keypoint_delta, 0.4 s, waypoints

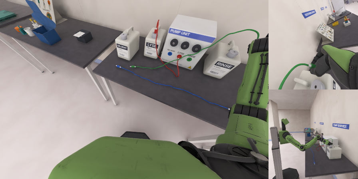R 662 289 467, 26 43 86, 94 10 -33, 3, tips 11 34 124, 16 61 125, 6 44 65, -10 43 57. Base. Head 4 58. Camera 548, 0 85 53, 100 0 0

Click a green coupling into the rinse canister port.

R473517517488486508480486514t504515495i502485495m500501498r500500499 B500500500
